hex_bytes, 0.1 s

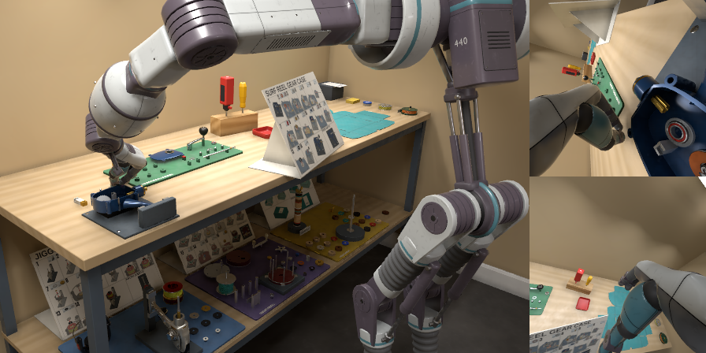R 166 17 1769, 0 100 0, -44 0 90, 119, tips 21 -14 152, 30 130 154, 6 130 155. L -401 553 1319, -47 81 35, -64 -4 -77, 0, tips 22 -46 153, 25 -67 155, 9 -55 82. Base. Camera 584, 1 37 93, 100 -3 0

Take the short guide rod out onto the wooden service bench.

80080080080080080000080080080080080080080080080081B7F981E800800800FFF800800800800800800800800800800800800
